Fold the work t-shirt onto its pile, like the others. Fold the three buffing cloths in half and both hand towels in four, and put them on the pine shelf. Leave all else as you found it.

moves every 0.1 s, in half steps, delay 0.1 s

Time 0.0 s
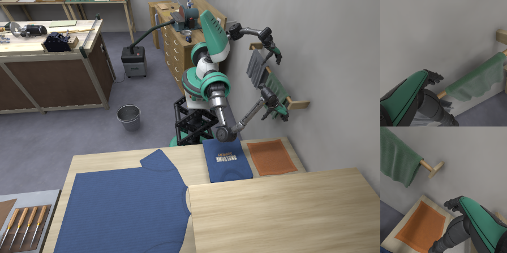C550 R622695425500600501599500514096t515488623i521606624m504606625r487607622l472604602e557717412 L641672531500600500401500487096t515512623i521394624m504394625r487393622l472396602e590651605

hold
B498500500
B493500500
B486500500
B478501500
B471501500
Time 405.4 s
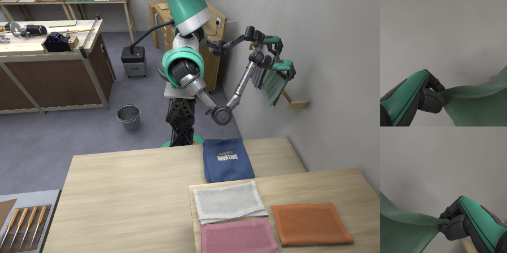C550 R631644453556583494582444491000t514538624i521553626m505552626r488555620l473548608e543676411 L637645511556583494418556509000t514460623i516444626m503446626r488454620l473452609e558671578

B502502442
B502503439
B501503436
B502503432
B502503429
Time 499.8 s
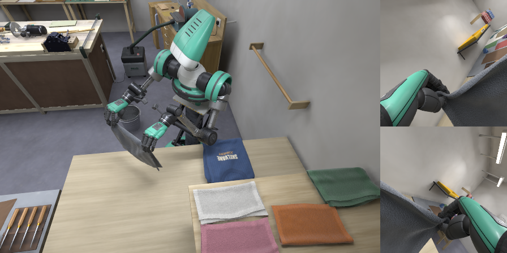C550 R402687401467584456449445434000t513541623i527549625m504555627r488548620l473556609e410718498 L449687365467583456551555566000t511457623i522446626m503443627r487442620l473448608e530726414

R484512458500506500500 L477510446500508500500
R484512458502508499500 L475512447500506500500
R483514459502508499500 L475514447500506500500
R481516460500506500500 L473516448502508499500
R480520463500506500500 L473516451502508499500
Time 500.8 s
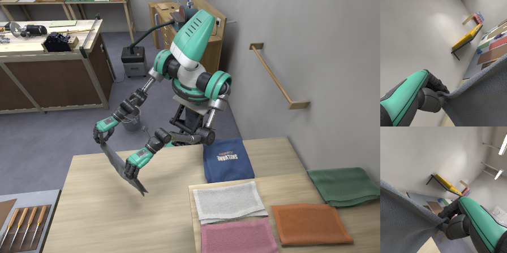C550 R392696379464586463440448439000t513541623i527549625m504555627r488548620l473556609e415712484 L434696337463585463560552560000t511457623i522446626m503443627r487442620l473448608e524716407

R467522476498506501500e491482494 L461524463500506500500e486470485
R469526478498506501500e502490492 L458526465499506503500e478472493
R470528479500506500500 L458528468499506503500e482466488
R470530479500506500500 L460528469498506501500e481464489
R471536481500506500500 L463534469498506501500e473468496
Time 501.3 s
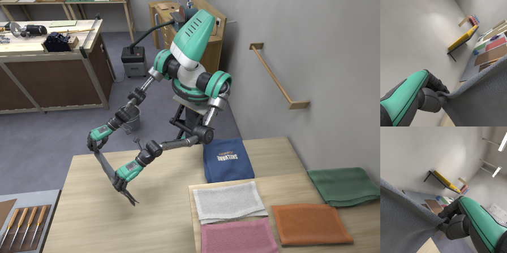C550 R384703372461586466436448443000t513541623i527549625m504555627r488548620l473556609e414708482 L423703327461586466564552557000t511457623i522446626m503443627r487442620l473448608e521707403

R473538484498506501500 L465538473498506501500e469470501
R482544490498506501500 L474544481500506500500
R492552498500506500500 L487552492500504500500
R507554507 L505556504498502501500
R517554515 L519554514498502501500
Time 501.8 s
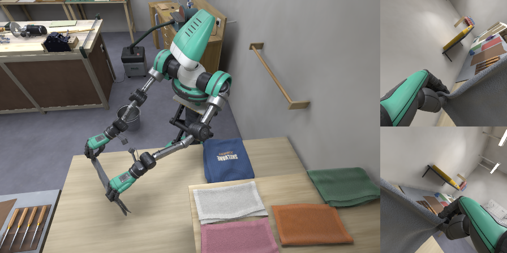C550 R378715368459586468433448446000t513541623i527549625m504555627r488548620l473556609e417709480 L415715321460586468567552554000t511457623i522446627m503443627r487442620l473448608e515700403

R523552521 L526552519
R526550521 L528550520
R527548523 L529548522
R530546524 L530546524
R531546525 L533546524
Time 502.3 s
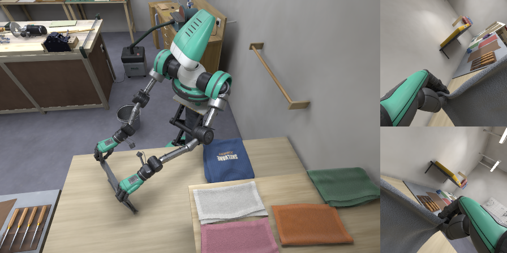C550 R384729373459585468433448447000t513541623i527549625m504555627r488548620l473556609e419718486 L421729326459585467567552553000t511457623i522446627m503443627r487442620l473448608e523713406

R532544527e501526528 L532546527
R535542527 L535544527
R535542527e516532528 L535542527
R535540527 L535540527
R535540527 L535540527
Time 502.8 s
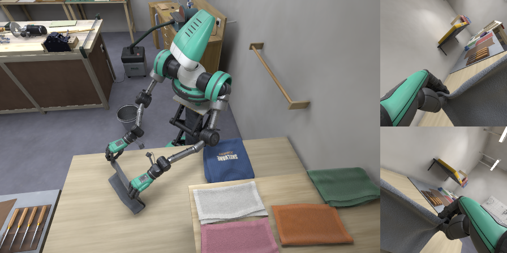C550 R393741380459585468433448447000t513541623i527549625m504555627r488548620l473556609e421726494 L430741333459585467567552553000t511457623i522446627m503443627r487442620l473448608e534724411

R535540527 L536540526
R536542529 L536540529
R536540529498500501500 L536540529
R536538529 L536540526
R538538528 L536540529498500501500
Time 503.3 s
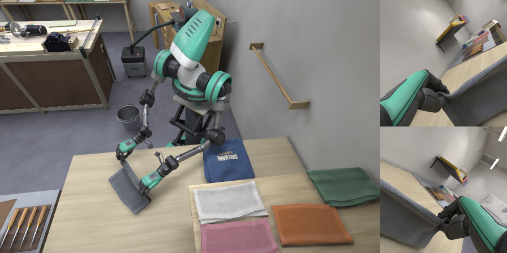C550 R403752388459585467433448447000t513541623i527549625m504555627r488548620l473556609e425733502 L440752341459585467567553553000t511457623i522446627m503443627r487442620l473448608e544732418

R538538528501500502500 L536538529
R538538528 L538536528
R539536530 L539536530500502500500
R538534532498500501500e509512525 L540536531
R540534531 L540534531498500501500
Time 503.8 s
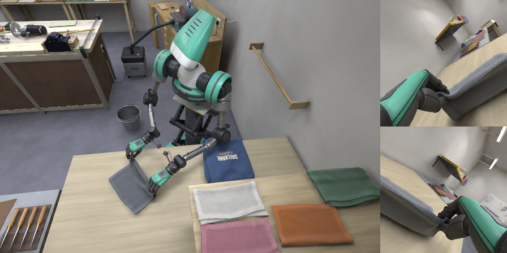C550 R413763396458585467434447447000t513541623i527549625m504555627r488548620l473556609e430738509 L450762349458584467566553552000t511457623i522446627m503443627r487442620l473448608e555737426

R540532531499500503500 L540532531498500504500
R542532532498500504500 L540530531498500504500
R544530534498500504500 L542530532498500504500
R541526533498500504500 L542528532498502504500
R534520526498500504500 L532522527497502502500
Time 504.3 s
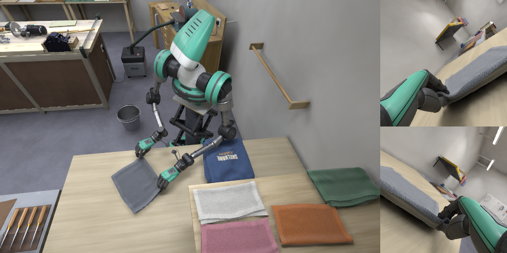C550 R424771404456583465435444448000t513541623i527549625m504555627r488547620l473556609e433741516 L461771358456583465565556552000t511457623i522446627m503443627r487442620l473448608e567740436

R524516518 L524514518498500501500
R514510510 L511508510
L504504502
hold
hold
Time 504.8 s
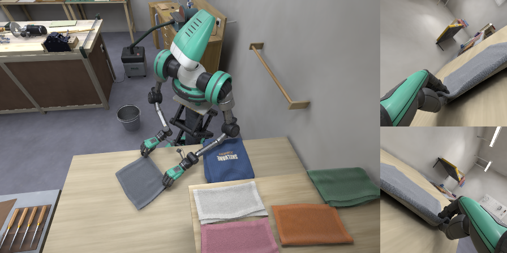C550 R430775409455582465436442449000t513541623i527549625m504555627r488547620l473556609e436742519 L466775362455582464564558551000t511457623i522446627m503443627r487442620l473448608e572740440

hold
hold
R498498501
L498498501
R498500501
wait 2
R501498502i492487494 L503498501t507475488l500499500
R504496502501502497500t504520492i493490495m500491495r499502500 L505496504502500496500t506481492i498515494m502510495r500501501l500498501
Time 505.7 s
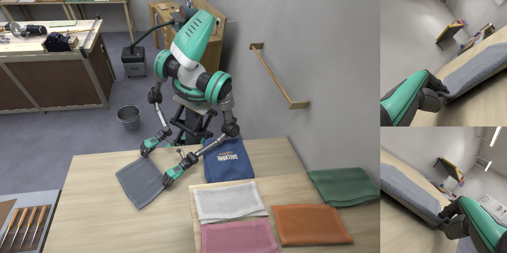C550 R430775409455582465436442449000t513541623i527549625m504555627r488547620l473556609e436742519 L466775362455582464564558551000t511457623i522446627m503443627r487442620l473448608e572740440

R508492504503502493500t503503499i495501499m500500498r499508501l499505500e497498499 L506494506504500495500t505498499i499500499m502501497r500497501l499493501
R509490506504500492500t503498501i498504499l499502500 L509492506506500494500t504504502i500499499m501501498r500501501l499495501
R509490506504500492500t504490501i498510500m501505498r500511501l499507500 L510492508506500491500t504511502i500491500m501496498r500496501l499491500
R510492508506500491500t504493502i498504500m501501499r500504501l500501500 L510492508506500491500t505508502i499498498m500501498r500501501l500497500
R512492507506500491500t503489501i498508499m501507499r500507500l500505500 L510492508506500491500t503511501i499493498m500494499r500495500l500493500
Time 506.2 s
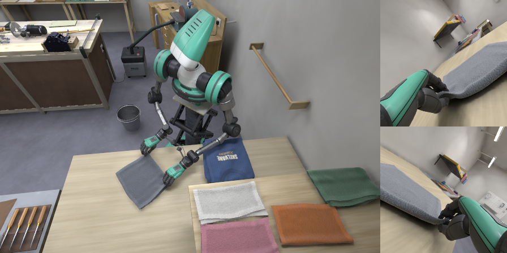C550 R432773410459585468433448448008t514536624i522559626m504559625r488558621l472561609e436742519 L469773364460586468567552553009t514464624i521440626m504441625r487440622l472440609e573739440

R510494508506500491500t500496500i498505499m500505499r500503500l500502500 L510492508506500491500t501502500i500500499m500499500r500499500l500498500
R510494508506500491500t499493499i498510498m500510499r500508500l500508500 L510494508507500493500t499506499i500495500m500494500r500493500l500493500
R510492508507500493500t499499500i499506500m500506500r500504500l500504500 L508492509507500493500t499501500i500498501m500497501r500496500l500497500
R510492508506500494500t500494500i500510499m501510500r500508500l500508500 L509492506504500492500t499507500i500492501m500492501r500492500l500492500
R509492506506500494500t500495500i500507500m501509500 L509492506503500493500t500502500i500497500m500497500r500497500l500497500
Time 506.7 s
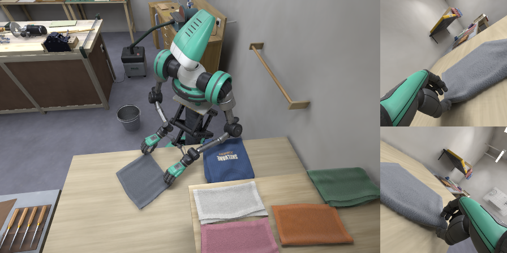C550 R435771413466590473429457444027t515528624i520570624m504569624r487566621l472568609e437743520 L471771366466590473571543556022t515472625i521435625m504435625r487434622l472433609e575738439

R509490506504500495500t500490500i500511499m501513500r500510500l500510500 L510492508504500495500t500507500i500493500m500493500r500493500l500493500
R509490506503500493500t500495500i500506500m500508500r500505500l500505500 L508490509506502494500t500501500i500500499m500499500r500499500l500499500
R509490506504500492500t500493500i500507500m500509500r500507500l500507500 L507490507506502494500t500506500i500495500m500495500r500495500l500495500
R509490506504500495500t500495500m500506500r500505500 L506488506504500495500t500502500i500499500m500499500r500499500l500499500
R506492506503500498500i500503501m500505501l500504500 L507492503504500495500t500507500i500493501m500493500r500493500l500493500
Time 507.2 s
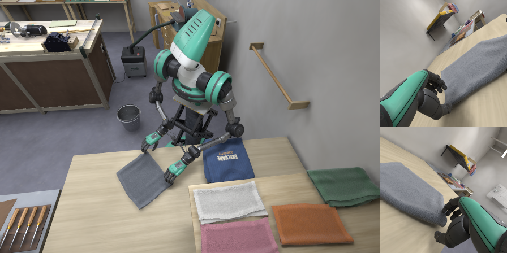C550 R437769414472593477427463443051t515518624i520584624m504583624r487577621l472579609e437743520 L474769368471593477573537557035t515478625i521428625m504428626r487428622l472426610e578737437

R505494504503500498500i501499501m500499501 L505494504t500507500i500493500m500493500r500493500l500493500
Rt500499500i501495501m500495501 L502496503502500499500
R500498500m500494500
Ri500496500
hold
Rt500499500r500501500 L498498501t500501500i500499500m500499500l500499500
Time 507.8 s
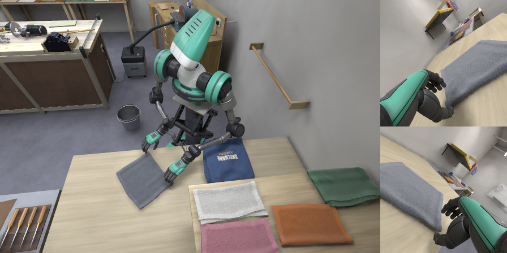C550 R438768415473594478426465442050t515515624i521580625m504580625r487580621l473582609e438743520 L475768369473594479574535558050t515485625i521421625m504421626r487420622l472418610e578736437

R496492501501498497500 L497490502502498499500
R488482500501496494500t500498500i500501500m500501500r500502500l500502500 L493482504503496498500t500502500i500498500m500498500r500498500l500498500
R478472500504492492500 L489472509507492496500
R473466499505488489500t500497500i500503500m500502500r500502500l500502500 L485464514510490493500t500502500i500498500m500498500r500497500l500498500
R468462499504486488500t500498500e465486501 L483462518510490493500
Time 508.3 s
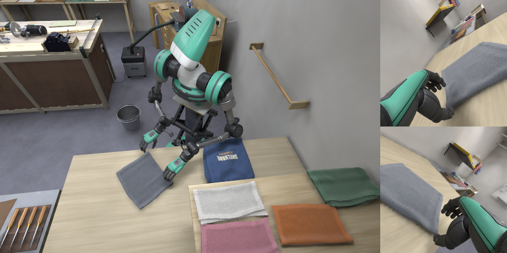C550 R435764415478595479428470438053t515513624i521580625m504581625r487581621l473584609e436742520 L473763370476595481572531562053t515487625i521419625m504419626r487419622l472416610e576737437

R466466499506486487500t500498500i500503500m500502500r500502500l500502500e462484501 L481466522512488492500t500502500i500498500m500498500r500498500l500498500
R464472500507484488500 L479472526513486494500
R461476499508482487500i500501500 L475476528513484494500
R460480500508480487500 L474484534513482494500
R460484500507480488500 L475486535513480494500
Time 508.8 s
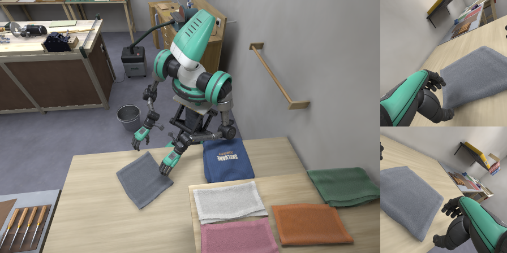C550 R426756415492598483435482426057t515511624i521583625m504583625r487583621l473586609e426738521 L468756377483598490564519574057t515489625i521417625m504417626r487416622l472414609e565740436

R463488502505480489500 L475488535511480495500
R465490501506480491500 L476492537511482495500
R465494501506482491500 L479494538511482498500
R468496502506484491500 L479496538511484498500e465504509
R475496502504486492500 L482498531508488497500e475500498
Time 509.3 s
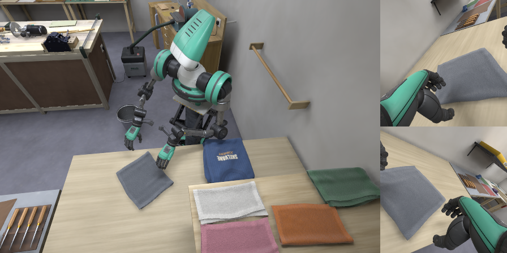C550 R416754415504599489449493414057t515511624i521583625m504583625r487583621l473586609e418733523 L461754388488599498550508586057t515489625i521417625m504417626r487416622l472414609e552743439

R482498502504490495500 L487498520505492497500e485498491
R491498501 L495500511503496498500e491498494
Le496498498
R500500500
hold
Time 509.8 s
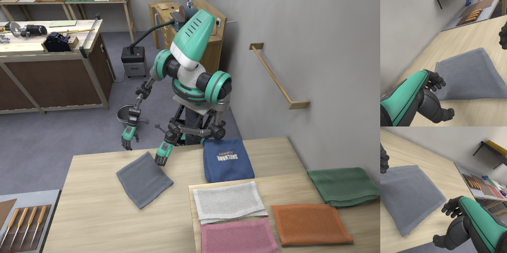C550 R413753416507599492454496411057t515511624i521583625m504583625r487583621l473586609e414731523 L459753392489599501546504589057t515489625i521417625m504417626r487416622l472414609e548743438

hold
B501496504
B502490511
B504483520
B506476529
B508469537
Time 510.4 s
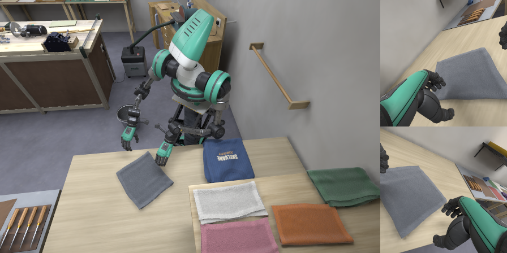C550 R413753414507599492457496410057t515511624i521583625m504583625r487583621l473586609e410731522 L459753392489599501543504590057t515489625i521417625m504417626r487416622l472414609e547743441

B509463544
B511458551
B513452557
B515447563
B516443569
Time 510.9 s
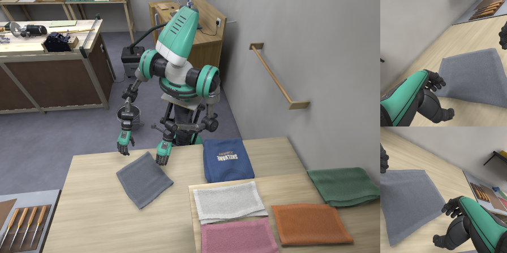C550 R409753406509599494473496404057t515511624i521583625m504583625r487583621l473586609e387731511 L459753392489599499527504596057t515489625i521417625m504417626r487416622l472414609e536743456

B518439573
B519436577
B519434580
B520433581
L499500498 B520432582
